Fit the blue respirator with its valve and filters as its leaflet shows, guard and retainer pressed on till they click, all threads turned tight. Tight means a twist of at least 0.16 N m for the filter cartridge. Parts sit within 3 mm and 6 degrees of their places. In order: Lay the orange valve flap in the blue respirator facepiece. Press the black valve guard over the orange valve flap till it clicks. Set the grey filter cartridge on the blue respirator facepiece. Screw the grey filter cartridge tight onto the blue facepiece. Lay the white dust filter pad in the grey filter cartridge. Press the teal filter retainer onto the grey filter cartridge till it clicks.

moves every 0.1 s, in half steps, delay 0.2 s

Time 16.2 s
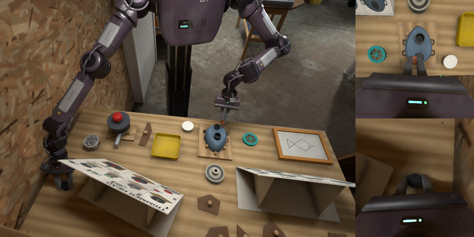C553 R381726322503584445400500494038e421627410 L558697397494594467402500519011e624636464

L495502513
hold
hold
hold
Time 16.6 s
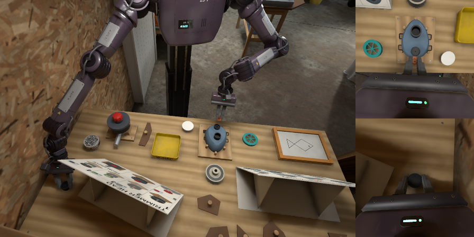C553 R381726322503584445400500494038e421627410 L556698401495594467401500517011e623638466

L500502496
L497504487
L496506482
L497510480
L498512483
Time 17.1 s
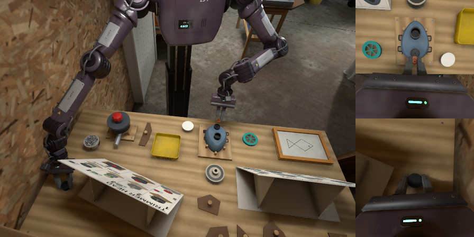C553 R381726322503584445400500494038e421627410 L555699399495594467401500517011e622638465

L499510488
L500508496
L500510500
L502510501
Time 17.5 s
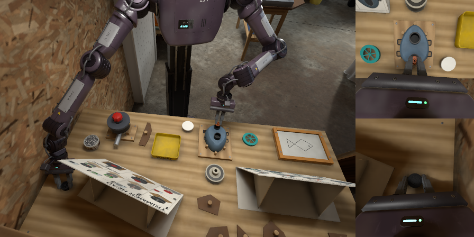C553 R381726322503584445400500494038e421627410 L554702395495594467401500517011e620639463

L502510501
L501510503
L503510504
L503510504
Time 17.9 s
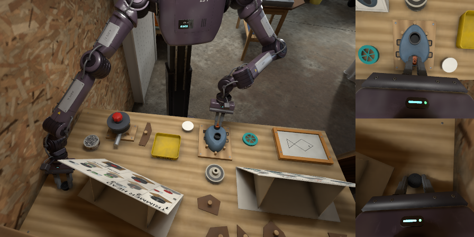C553 R381726322503584445400500494038e421627410 L554704395495594467401500517011e620639463

L501510503
hold
hold
hold
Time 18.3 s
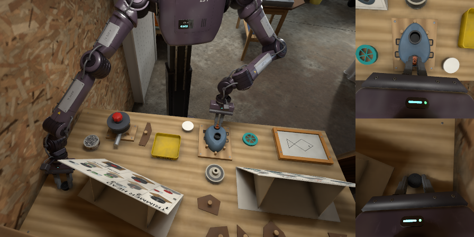C553 R381726322503584445400500494038e421627410 L554707395495594467401500517011e620640464

L501498503500500500513
hold
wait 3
L504500502
R505494507e491498504 L503496504
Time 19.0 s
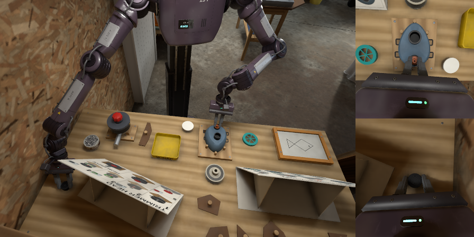C553 R381726322503584445400500494038e421627410 L554706395495594467401500517024e620640464

R505486507500502500500e470494518 L502490505
R502468505500500500500e448486536 L504482505
R500450504e438476542 L512474504
R504434506500496500500e440468543 L524470501500500500511e508494502
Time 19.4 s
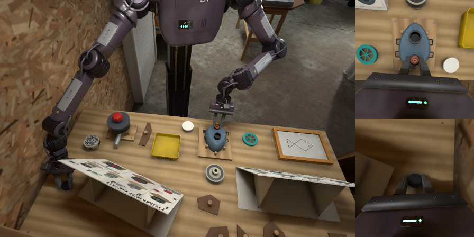C553 R381725322503584445400500495038e414625415 L554705395495594467401500517024e621639464

R506418505500492500500 L539468498
R507406504500490500500 L557472493500500500531
R508398502499490497500 L573476488502502501500
R507392504499488497500 L585488488502502501540
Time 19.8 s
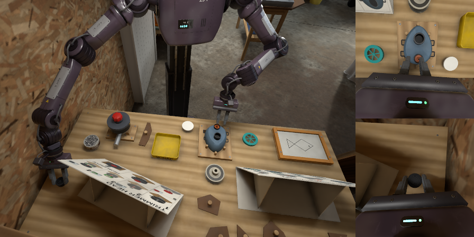C553 R381710322504584446400499491038e401616425 L561699395495594467401500517026e625636466

R507390504500486500500 L591502489500502500528
R508388502500488500500 L590516492500502500530
R510388503501488498500 L585530496
R515390501501486498500 L579544500500502500510
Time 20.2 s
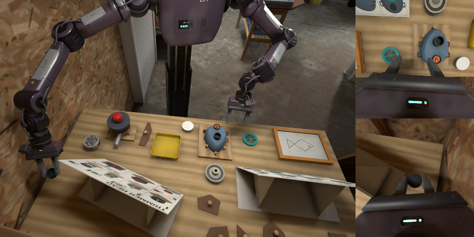C553 R382686322509584446402499482038e394604430 L579697392494595468402500518083e633628473

R521392498500486500500 L571554503
R531396496500488500500 L557554502
R544402493500488500500 L543550504500500500500
R556412493500488500500 L530540507
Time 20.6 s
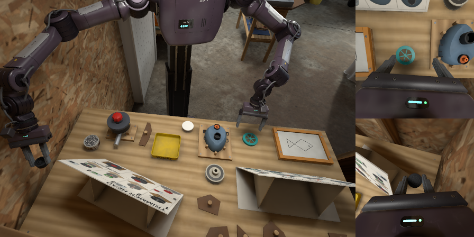C553 R386662322515584447404500472038e392597431 L596708391494595469402500519100e635625479

R570422491500486500500 L520528506500502500500
R582434490500488500500 L512516504
R593448489501488498500 L505506503
R601460491501488498500
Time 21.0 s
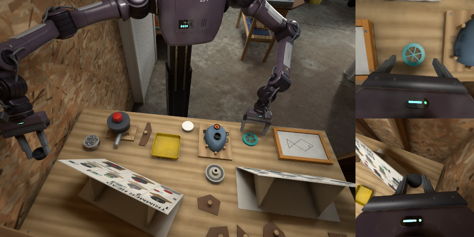C553 R396645320519584449407499464038e394596428 L601715392493595469402500520100e635625479

R607472494500490500500
R610482500500490500500
R611488503500490500500
R611492508500490500500e519500472
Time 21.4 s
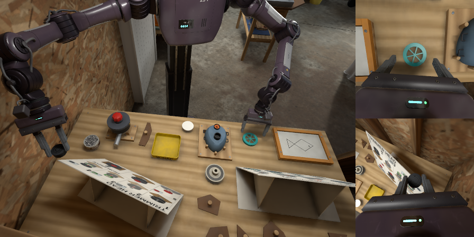C553 R421636317524584451410500456038e398597421 L602716391493595469402500520100e635626480

R611496512500488500500e517496475
R609496516498488499500e519500476 L501498503
R610498523498488499500e520500474
R608500526501490498500e524500472
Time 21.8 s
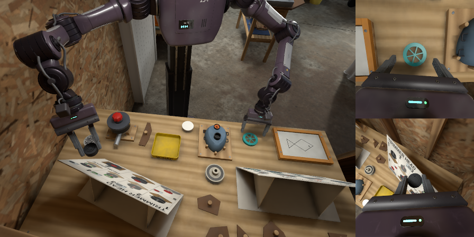C553 R446635318528584453414500448038e401597416 L602716392493595469402500520100e635626480

R606500530501490498500e524496472
R605500536500488500500
R602502541500488500500e529500470
R601508545500488500500e528496472
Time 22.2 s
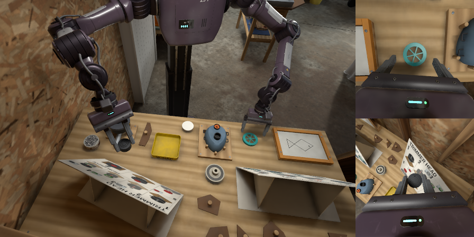C553 R469635324532584456419500442038e406596411 L602716392493595469402500520100e635626480

R599512549500488500500
R594518553500488500500
R591526556501488498500
R587532558501488498500
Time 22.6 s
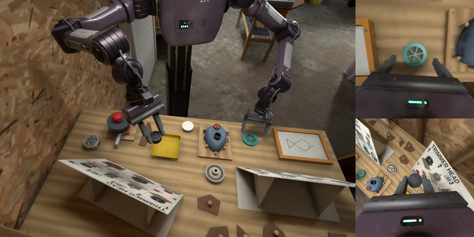C553 R492637333535584459424500435038e412597405 L602716392493595469402500520100e635626480

R581538562500488500500
R577544564498488499500
R573550567498488499500
R566554568500488500500
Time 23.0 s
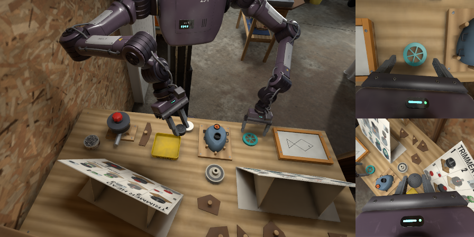C553 R509644344539584462430500429038e417601402 L602716392493595469402500520100e635626480

R561558570501486498500
R556562570501486498500
R552564569500488500500
R549568570500488500500
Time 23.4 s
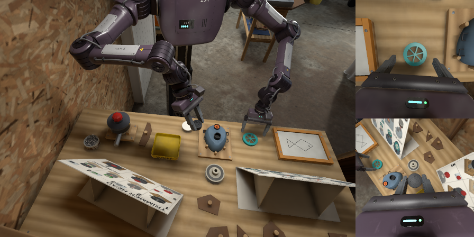C553 R526658361543584466438500422038e424610399 L602716392493595469402500520100e635626480

R546570573500486500500
R541570573500486500500
R536570575498486499500
R532570573499488497500
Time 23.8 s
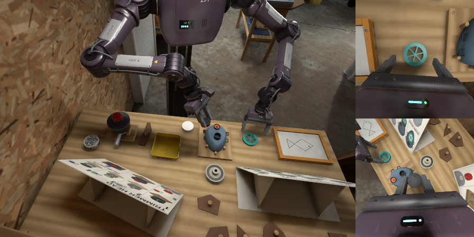C553 R537674376546584471446500416038e431619400 L602716392493595469402500520100e635626480

R529568571501488498500
R523560564500488500500
R518550552500490500500
R513538540500494500500
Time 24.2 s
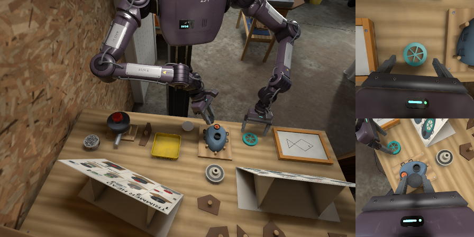C553 R545689392549584475454500411038e434627403 L602716392493595469402500520100e635626480

R508526529500496500500
R502514517
hold
R498498504
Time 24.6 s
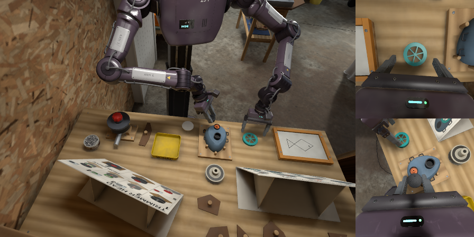C553 R547697399549584477458500409038e436630404 L602716392493595469402500520100e635626480

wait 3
R497500501
R495500502 L495498502
R493500501
hold
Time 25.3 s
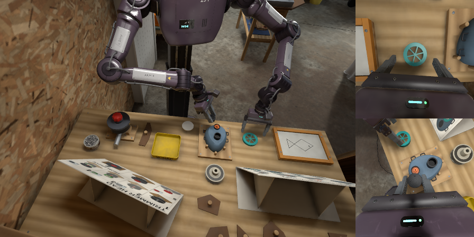C553 R548698400549584477459500409038e436630405 L602716392493595469402500520100e635626480

R497500501
L497498501
R499500502
R505502498497500492500
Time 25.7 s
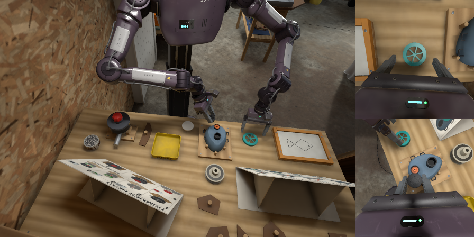C553 R547698400549584478459500409038e436630405 L602716392493595469402500520100e635626479

R514504494492500485500
R519508489490500479500
R522510489490500477500
R521512490490500479500
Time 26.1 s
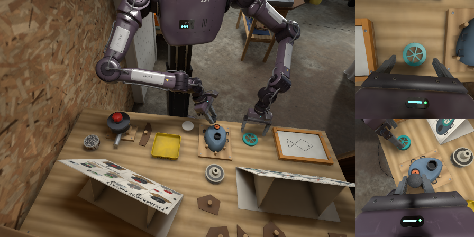C553 R550699398557578474459500409038e434631406 L602716392493595469402500520100e635626479

R515514492492500485500
R507512495495500488500
R503512499496500494500
R500512500
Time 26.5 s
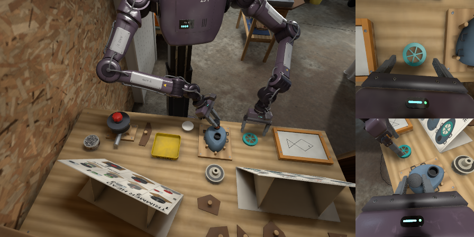C553 R554702396565570471459500409038e433633408 L602716392493595469402500520100e635626479

R501510503
R502506501
R501504498
R501502498
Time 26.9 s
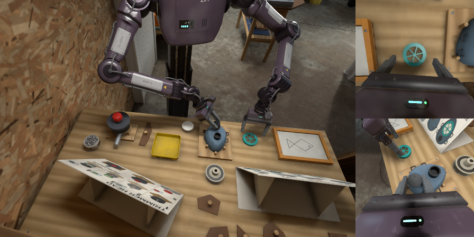C553 R555705396566568470459500409038e434634409 L602716392493595469402500520100e635626479

R503500499
R503500499506500510500
R502502501511500522500
R502504501512500529500
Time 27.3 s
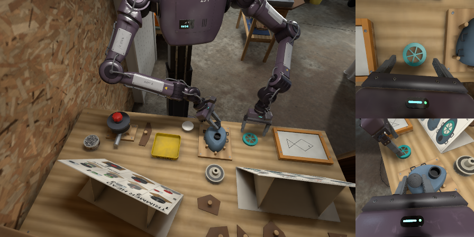C553 R556705395564571471459500409038e436635408 L602716392493595469402500520100e635626479

R500506500512500529500
R497502501508500520500
hold
hold
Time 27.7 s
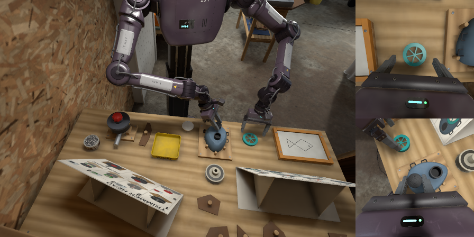C553 R557706395550584477459500409038e444635405 L602716392493595469402499520100e635626479

hold
hold
R499502502
R499506502
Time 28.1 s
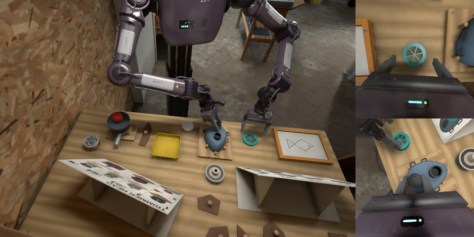C553 R556706395550584477459500409038e445635405 L601716392493595469402500520100e635626479

R499510502
R499514502
R497520501
R497526501
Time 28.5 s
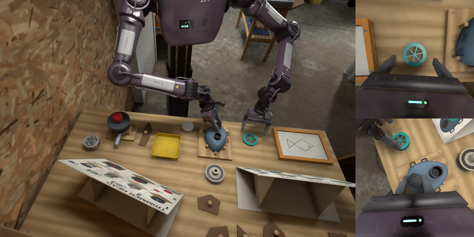C553 R557707395550584477459500409038e445635405 L602716392493595469402500520100e635626479

R497528501
R500530500
hold
hold
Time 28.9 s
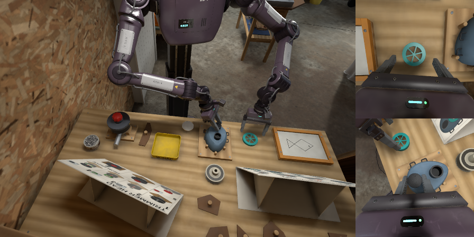C553 R557707395551583477459500409038e445635405 L601716392493595469402500520100e635626479

R497524501
R497516501
R496510503
R496504503
hold
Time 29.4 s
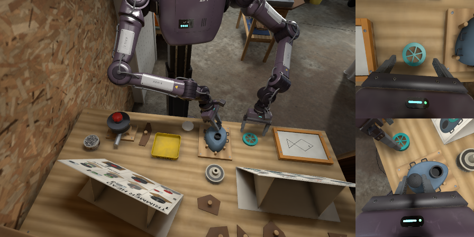C553 R557707395551583477459500409038e445635405 L602716392493595469402500520100e635626479

hold
R496498503500500500500
hold
hold
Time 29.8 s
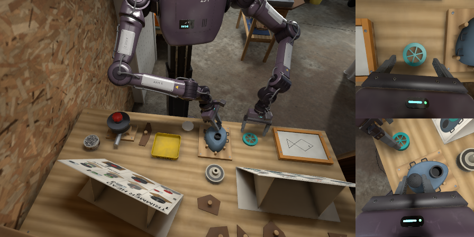C553 R557707395550583477459500409038e445635405 L602716392493595469402500520100e635626479

hold
R499498502500500500515
hold
hold
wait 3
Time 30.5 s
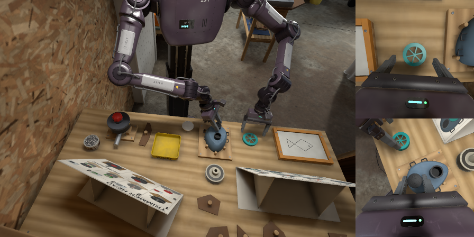C553 R557707395550584477459500409053e445635405 L602716392493595469402500520100e635626479

hold
R495496502
R492490503
R487476503502502501500
R484462501504506502503
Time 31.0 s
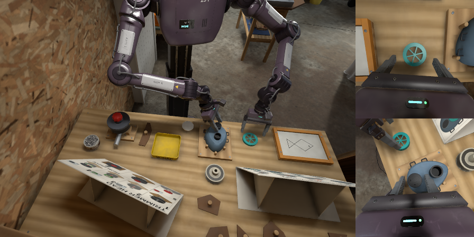C553 R556707395550584477459500409053e445635405 L602716392493595469402500520100e635626479

R478450495506510501500
R469440491509512500507
R455440479513518502500
R442446468516522504504
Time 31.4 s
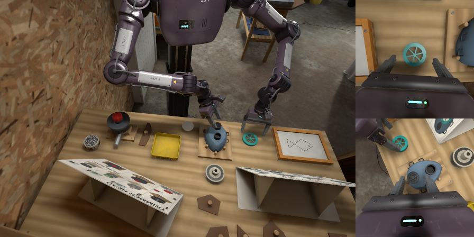C553 R551696394548585478453504412060e441632404 L602716392493595469402500520100e635626479

R426458460519526503500
R416472454519528503504
R406482452516528504500
R400490453516528504504
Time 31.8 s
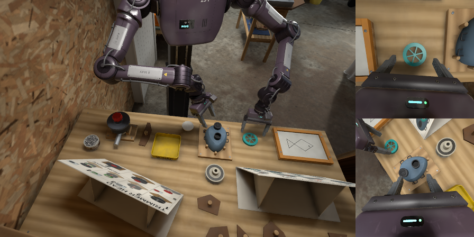C553 R536687385542589481437513424068e432627404 L602716392493595469402500520100e635626479

R397496456516528504500
R395500459516528504504
R392502465516530504500
R392500469515530506505
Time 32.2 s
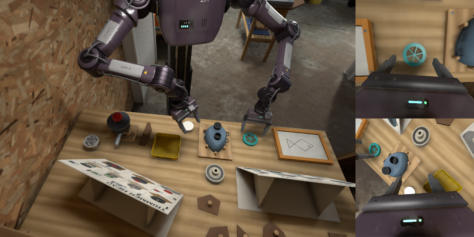C553 R514685375536592483422520441076e418620409 L602716392493595469402500520100e635626479

R392500474515530506500
R390502477515532506504
R389504484513532505500
R390506486512532506505
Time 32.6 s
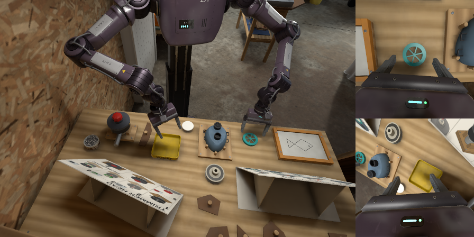C553 R490686369529595487409523464085e407614416 L601716392493595469402500520100e635626479

R388510490512532506500
R389516492512532506504
R392518496512532506500
R390522500510532507500
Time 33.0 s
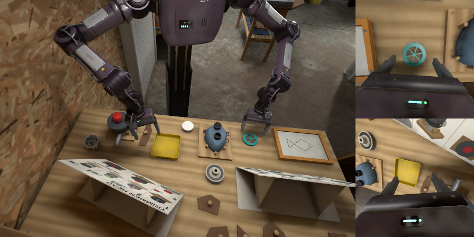C553 R465688366522597490403521490094e398607424 L601716392493595469402500520100e635626479

R392526505509532509500
R394530509510532507500
R395532511510534507500
R394534518509532509503
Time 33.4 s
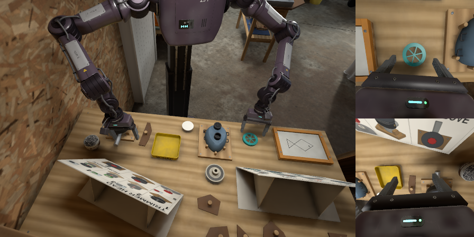C553 R441694366514599493403515516094e394603430 L601716392493595469402500520100e635626479

R395536520506532510500
R398536524504532509500
R402534528505530507500
R408532529505528507500
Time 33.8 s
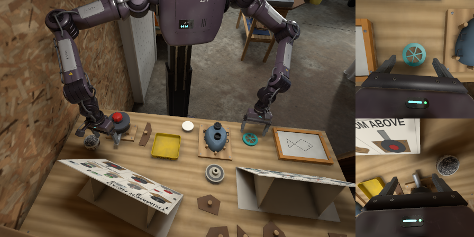C553 R418702370507600496409508541097e391599435 L601716392493595469402500520100e635626479

R420526529505524507500
R438520524504520506500
R456516520502514505500
R471510517500510504500
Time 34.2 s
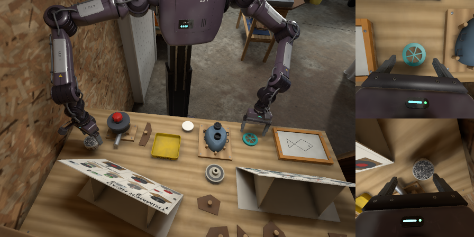C553 R400709376502600500418502557097e390598438 L601716392493595469402500520100e635626479

R484504510
hold
R502498501500500500500
R504498502
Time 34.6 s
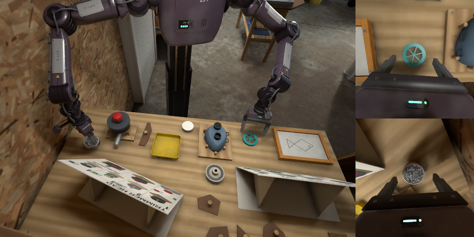C553 R396710378500600500421500561097e390597438 L601716392493595469402500520100e635626479

hold
hold
R503496504
R505496503
hold
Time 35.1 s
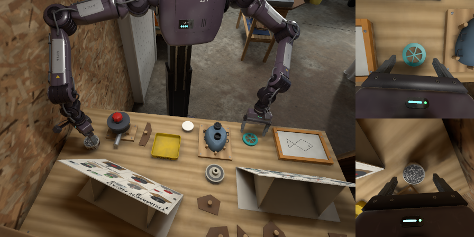C553 R396710377500600500421500561097e390597438 L601716392493595469402500520100e635626479

hold
hold
R503510504 L501510498
R503520504500500500497 L501524494500500500497
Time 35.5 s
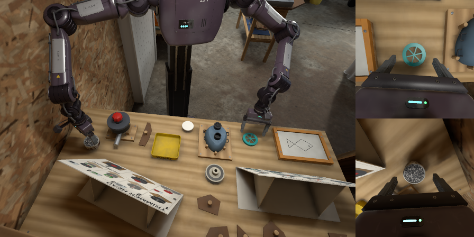C553 R396710378500600500421500561097e390597438 L601716392493595469402500520100e635626479

R503528504 L498536490
R504532502 L499538488
R504532502 L500534491
R501528503500500500492 L501524494500500500497
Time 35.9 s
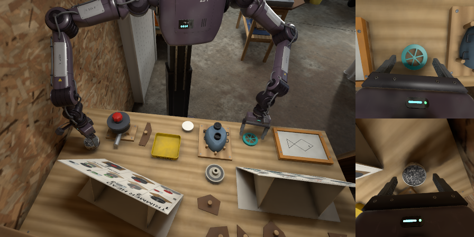C553 R397716378500600500421500561096e391601437 L601723389493595469402500520097e632630477

R501524503 L498512499
R501520503
R503510504 L501500503
hold
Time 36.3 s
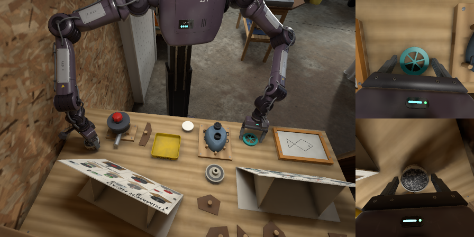C553 R397722377500600500421500561088e392604435 L601727388493595469402500520094e631632475

hold
R501498503499500502470 L501500503498500499469
hold
L501498503500500500500
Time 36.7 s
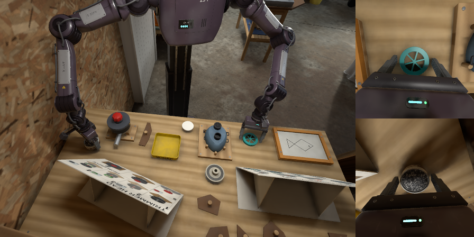C553 R397723378500600500421500561088e392605435 L601727388494595469402500520094e631632476

hold
hold
hold
hold
